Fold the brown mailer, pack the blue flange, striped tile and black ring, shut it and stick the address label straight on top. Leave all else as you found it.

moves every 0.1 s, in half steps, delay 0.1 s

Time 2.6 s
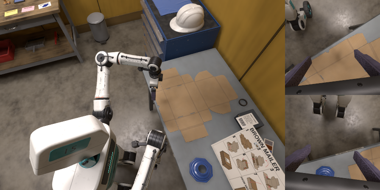C560 R498725293500600500515500599128e467670226 L502742396500600500515500599128e431686417

hold
R500496500 L500496500
R500484500e500486500 L500486500e500486500
R500470500e500468500 L500470500e500470500
R500458500e500458500 L500458500e500458500
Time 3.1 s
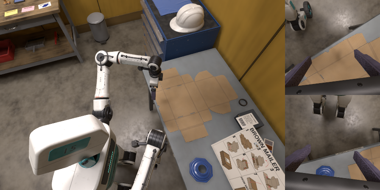C560 R498722293500600500515500599128e467669226 L502739396500600500515500599128e431685417

R500450500e499456501 L500450500e500454497
R500450500e499458501 L500450500e500454497
R500456500e500460500 L500456500e500458500
R500462500e500460500 L500460500e500460500
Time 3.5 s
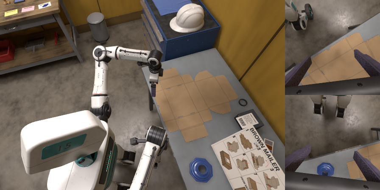C560 R498712293500600500515500599128e466659226 L502729396500600500515500599128e431675417

R500462500e500460500 L500462500e500462500
R500462500e500460500 L500462500e500462500
R500460500e500460500 L500462500e500462500
R500462500e500460500 L500462500e500462500
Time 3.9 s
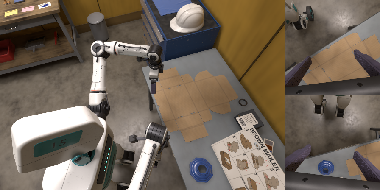C560 R498704293500600500515500599128e466650226 L502721396500600500515500599128e431666417

R500462500e500460500 L500462500e500460500
R500464500e501462499 L500464500e500462500
R500472500e503464497 L500472500e500466503
Re503478497 L500486500e500480503
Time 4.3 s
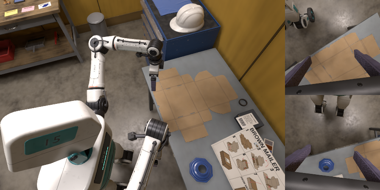C560 R498695293500600500515500599128e466642226 L502712396500600500515500599128e431658417

R500498500
hold
hold
hold
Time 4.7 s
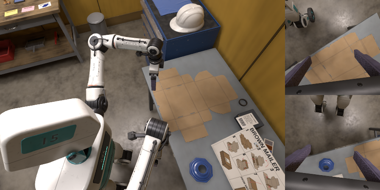C560 R498695293500600500515500599128e467639226 L502711396500600500515500599128e431655417

hold
B500500503
B500500509
L500500500 B500500517
B500500524
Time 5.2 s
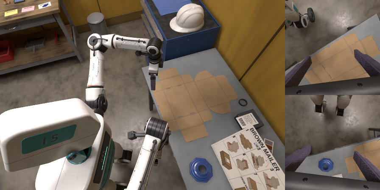C560 R498695294500600500515500599128e468639226 L501711396500600500514500599128e429655417

L499500501 B500500532
B500500539
R500500503 B500500545
B500500551
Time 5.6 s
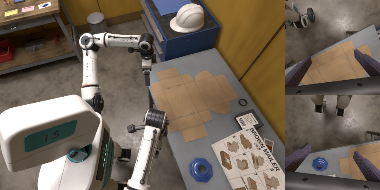C560 R497695303500600500505500600128e473639232 L490711405500600500505500600128e417655419

L499500501 B500500558
B500500563
B500500568
B500500572
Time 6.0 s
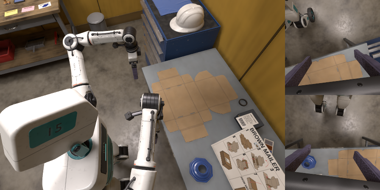C560 R493695319500600500488500599128e482639245 L469711418500600500488500599128e395655419

B500500575
B500500578
B500500580
B500500582
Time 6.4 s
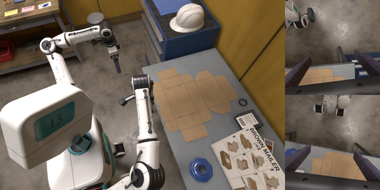C560 R485695338500600500466500594128e490639264 L438711430500600500465500594128e366655414

B500500583
B500500583
B500500583
B500500581
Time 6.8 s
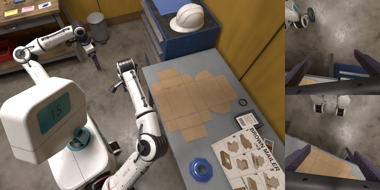C560 R470695356500600500443500582128e494639286 L402711434500600500443500582128e336655400

B500500579
B500500577
B500500574
B500500569
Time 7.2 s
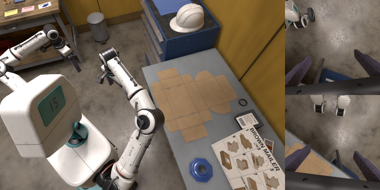C560 R452695370500600500425500566128e492639308 L368711429500600500425500566128e311655380

B500500564
B500500559
B500500554
B500500548
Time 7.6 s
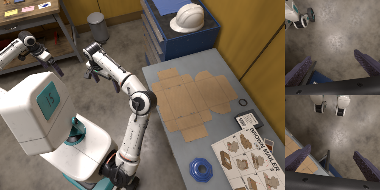C560 R435695378500600500413500550128e487639325 L341711419500600500413500550128e295655360

B500500542
B500500535
L501500501 B500500527
B500500520
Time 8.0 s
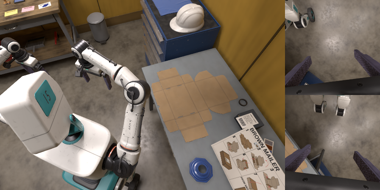C560 R425695381500600500408500539128e482639335 L326711410500600500408500539128e287655345

R503500500 B500500512
L503500500
B506500501
B516500500
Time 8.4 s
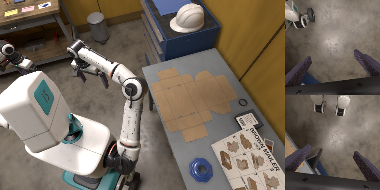C560 R420695382500600500406500534128e480639338 L320711406500600500406500534128e285655341

B528500500
B538500500
B547500500
B555500500
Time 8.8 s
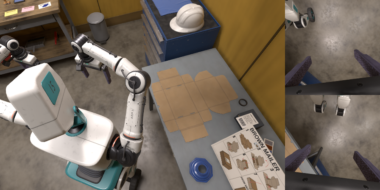C560 R424694392500600500406500534128e484639348 L324711416500600500406500534128e289655351

B561500500
B564500501
B566500501
B565500500
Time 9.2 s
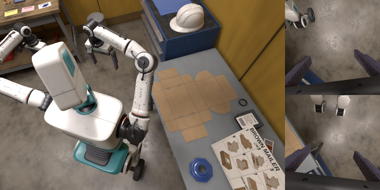C560 R433695416500600500406500534128e493639372 L333711440500600500406500534128e298655375

B563500500
B558500500
B552500500
B544500500
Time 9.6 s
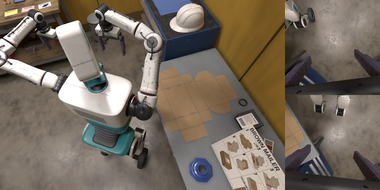C560 R442695442500600500406500534128e502639399 L342711467500600500406500534128e307655401

B534500500
B523500500
B512500500
B504500498
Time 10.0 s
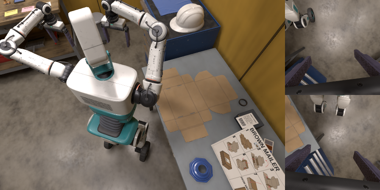C560 R447695457500600500406500534128e507639413 L348711481500600499406500534128e313655416

B500500491
B499500481
B500500470
R503500500 L501500501 B501500461
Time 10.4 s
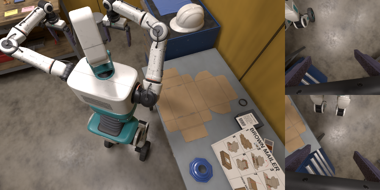C560 R450695457500600500407500537128e509639412 L351711484500600500407500537128e314655420

L501500501 B501500452
L501500501 B500500445
B500500438
L503498500 B500500432
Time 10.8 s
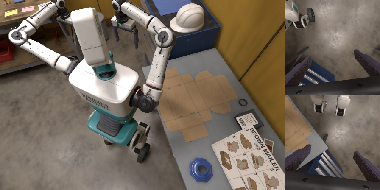C560 R463695454500600500413500550128e515639401 L369711495500600500413500550128e323655436

B500500426
R503500500 B500500423
R501500499 B500500421
B500500420
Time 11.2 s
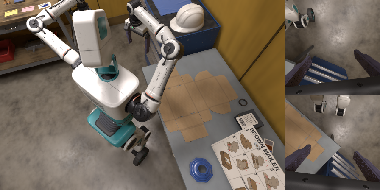C560 R482695445500600500426500567128e521639382 L399711505500600500426500567128e342655458

B500500421
B500500423
B500500426
B500500430
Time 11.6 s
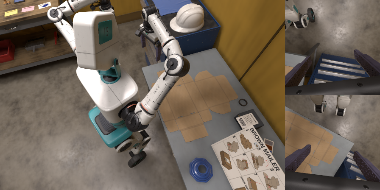C560 R499695431500600500444500583128e522639360 L433711509499600500444500583128e366655477

B500500436
B500500442
B500500450
L499500501 B500500458
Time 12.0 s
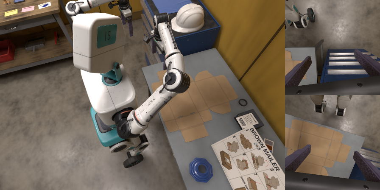C560 R510695418500600500460500592128e519639343 L459711507499600500460500592128e390655488

R499500501 B500500468
B500500478
L499500501 B500500488
L497502500
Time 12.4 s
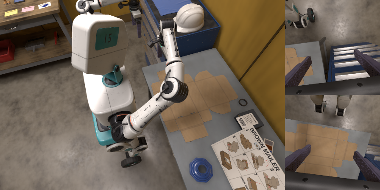C560 R516695408500600500472500596128e516639334 L476711503499600500471500596128e402655492

R499500501
hold
hold
hold
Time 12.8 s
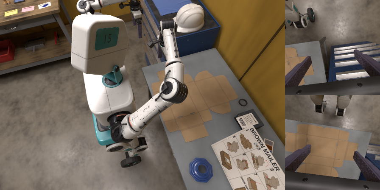C560 R516695408500600500472500596128e516639334 L476711503500600500472500596128e403655492

hold
L499504501499498499500
L499512501496496498500
L499522501493492498500
L499530501492490497500e492532512
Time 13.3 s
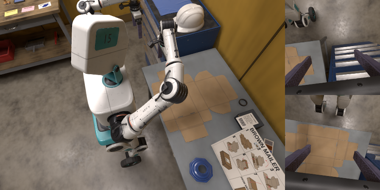C560 R516695408500600500472500596128e516639334 L476713503501600498470502595128e402656493

L501540499490488495500e490546516
L505548493488486495500e495552518
L512556487485486498500e502558520
L521562479485488498500e509564522
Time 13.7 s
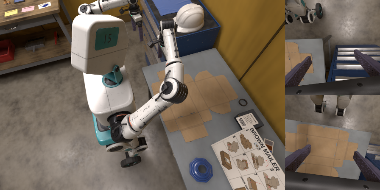C560 R516695408500600500472500596128e516639333 L476721502504599491462510592128e400665496

L529566469482490497500e514570522
L538566458482492497500e524570521
L547566445483494499500e538570522
L557560434487498501500
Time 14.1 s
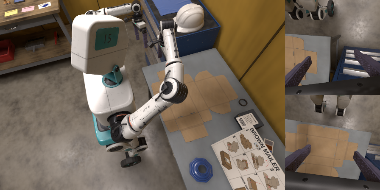C560 R516695408500600500472500596128e516639333 L482735496507597478455523587128e404680500

L561552427490502501500e561558518
Re501498499 L563546420491506502500e573546513
L563538417497508503500e580532509
L565530413503512503500e590520506
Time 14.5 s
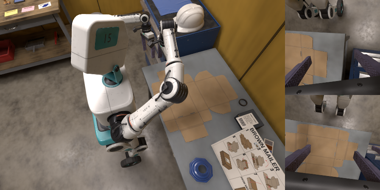C560 R516695408500600500472500596128e516639333 L497748478505595469456530585128e417693504

L559524419505512503500e591508500
L551516428510512502500e584498495
L542512436514512501500e578484492
L537508446516510500500e574476488
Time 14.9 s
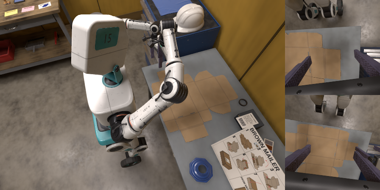C560 R516694408500600500472500596128e516639334 L509752461500597475464523590128e437695504

L531504457517510498500e567470486
Re500500500 L525502468518510500500e558466484
L521500479517506498500e551468482
L518498484516504497500e539470484
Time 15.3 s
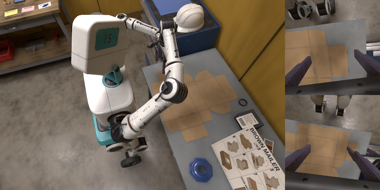C560 R516694408500600500472500596128e516639334 L516753453498599489470510595128e452689501

L513500491514504498500e532470485
L509498495511504498500e522478489
L506498498509502498500e515488492
hold
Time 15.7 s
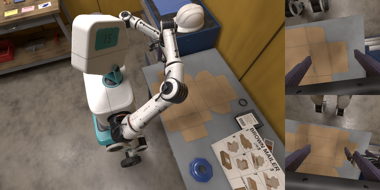C560 R516695408500600500472500596128e516639334 L518753451500600499473501596128e459683498

hold
L500500500
hold
hold
R527528479500500500460 L517508504500500500460
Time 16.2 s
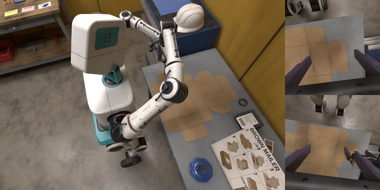C560 R516695408500600500472500596128e516639333 L519753451500600500473500596128e460682498

R556558458500500500460 L532516509500500500460
R568570448501500501460 L538522509500500500460
R565568450500500500460 L538520509500500500500
R563566450499500499460e528532454 L536518511500500500460
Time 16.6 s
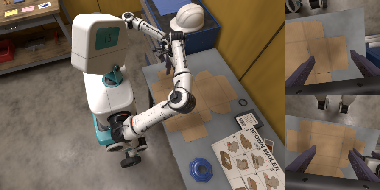C560 R527706399500600501472499596088e523644325 L525757452500600500473500596096e463684496

R565568450500500500460e524532455 L536520511500500500460e523502487
R565568450500500500460 L538520509501500499460
R565568450500500500460 L538516509501500499460
R565566450500502500478 L535518509500500500472
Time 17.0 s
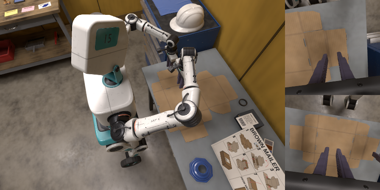C560 R541721388500600500472500596011e529652315 L533761454499600500473500596018e469685493

R565566450 L538520509
R565566450 L538520509
R565568450e512534471 L536518511
R565568450 L536518511
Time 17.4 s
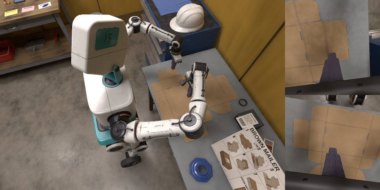C560 R556736378499600500473499596000e533661307 L541765457499600500473500596000e474687490

R565566450 L536520511
R565566450 L538520509
R565568450 L538518509
R565568450 L536518511
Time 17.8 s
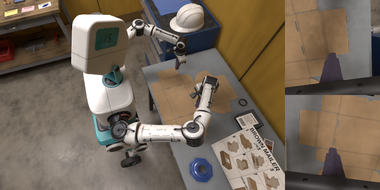C560 R570751367499600500473499596000e536669301 L549769459499600500473500596000e479690485

R564568452e506534495 L536518511
R565566450 L536520511
R565566450 L536520508
R565568450 L538518509
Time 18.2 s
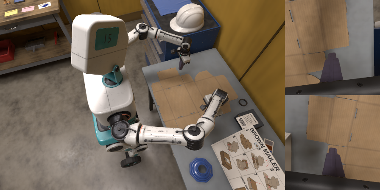C560 R584766356499600500473499596000e537678300 L557773461499600500473500596000e485693480

R561562454 L535516509
R537538473 L521512506
R512512492
R501498501
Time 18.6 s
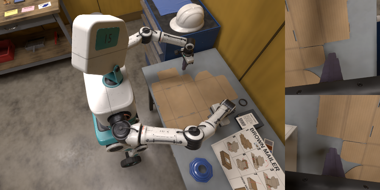C560 R594777348499600501473499596000e538688302 L563776463499600500473500596000e490696474

hold
R501504501 L500504500
R498528510 L505530493e506508489
R495552518 L507554486
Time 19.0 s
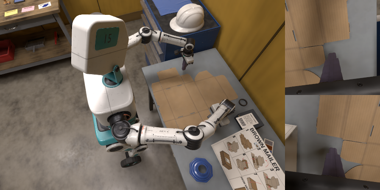C560 R594777348500600500473500596000e538688302 L563777463500600500473500596000e490696474

R496554514 L505552488
R498536507 L500534494
R500514500 L499516499
R499510501
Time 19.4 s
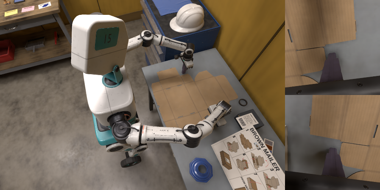C560 R594786350500600500473500596000e539694306 L563786461500600500473500596000e492700470

hold
L499510499500502500500
hold
hold
R497506508 L501504492
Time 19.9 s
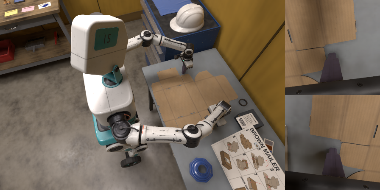C560 R594786350500600500473500596000e539694306 L563786461500600500474500596000e491700471

R495502515 L502500485
R493500522500500500500 L504500480
R493498519 L505498485
R497492508e500488503 L503490492
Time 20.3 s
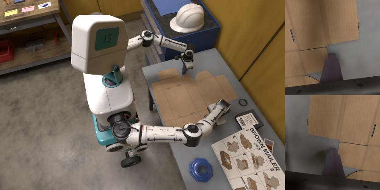C560 R593786353500600500473500596000e539694307 L564786458500600500474500597000e492700470

R498480507e500480500 L502480493
R498468510 L502468490
R496460514 L504460486
R496456520 L506456479
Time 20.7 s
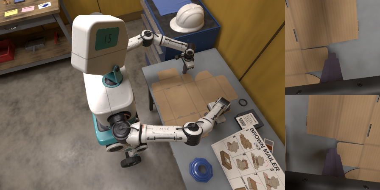C560 R593782354500600499473501596000e539691307 L564782458500600501474499596000e492698470

R494458521 L506460479
R500486497 L500488503
R508518469 L491518529
R509548471 L493546528e495516507
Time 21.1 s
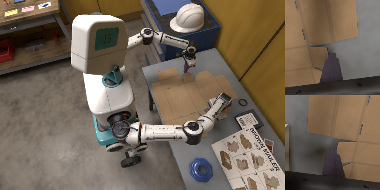C560 R592775355500600499473501596000e539687307 L565775456500600501474499597000e492695470

R503558495503500500500 L498558507
R498542510507500502500 L503542492494500500500
R496512517513500502500 L505512485486500496500
R495488518522500504500 L505488482478500493500
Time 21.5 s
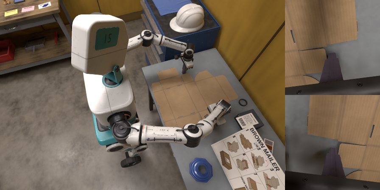C560 R593785352499600501473499596000e539694306 L563785459500600500474500597000e492700470

R493476517531500508500 L504476483469500490500
R493468525536500511500 L507468475464500489500
R492466531536500511500e493504468 L508466469462500491500
R489466539532500509500 L511464461466500492500
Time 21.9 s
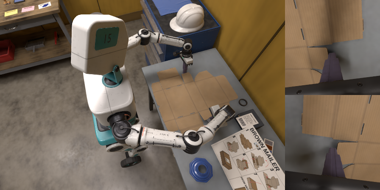C560 R592781356494597522474477594000e538695298 L565781456506597478474523594000e487701476

R487466546528498507500 L513466454472500493500
R486472550518498505500 L512472450483500496500
R487476546 L511476453
R487480549 L513482451e514488485
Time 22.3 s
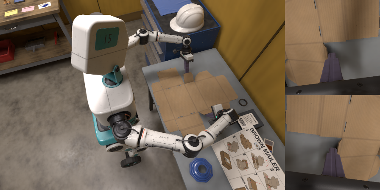C560 R590774364489591540476458588000e537696295 L567774447511591460476542587000e485703478

R487488549 L514490453e512488484
R486498550 L513498451
R487508549 L513506451
R487518546 L513516451
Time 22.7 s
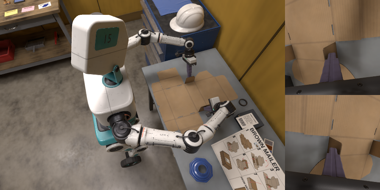C560 R587771373489591541476458587000e538694300 L570771438511591459476542587000e489701474

R487526543 L511524455
R489532536 L509532462
R491536532e501512531 L509536468
R494536527 L507536475
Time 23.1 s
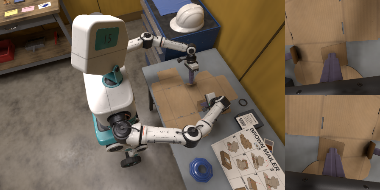C560 R584776384489591541476458587000e538697307 L572776427511591459476542587000e492704468

R496532520 L505532482
R496526514 L504528486
R496520511 L504520489
R497516508 L503514492
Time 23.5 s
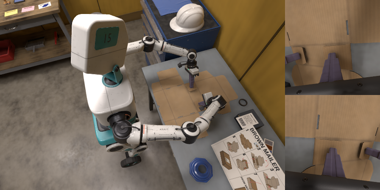C560 R583782388489591541476458587000e538700312 L574782423511591459476542587000e494707464

R497516508 L503516492
hold
R497512508 L502512493
R499496501494500500500 L500496497504500502500
